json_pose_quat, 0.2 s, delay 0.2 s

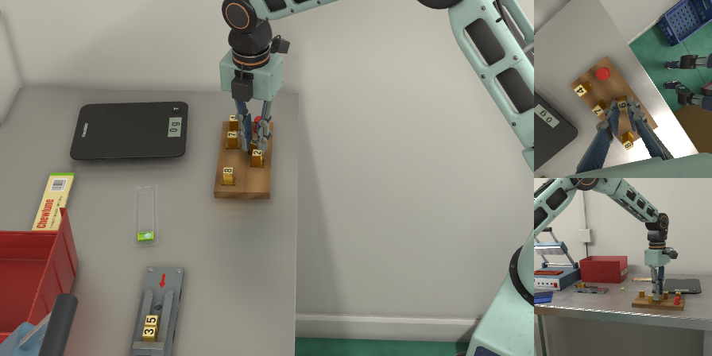R 608 -52 950, -1 -1 -100, -98 -19 1, 17. Camera -2 787 1829, 42 -60 -68, -83 -56 -1
{"arm": {"position": [0.608, -0.052, 0.950], "rotation": [0.005, 0.772, -0.635, -0.003], "gripper": 0.017}}

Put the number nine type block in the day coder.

{"arm": {"position": [0.608, -0.051, 0.967], "rotation": [0.006, 0.769, -0.639, -0.003], "gripper": 0.009}}
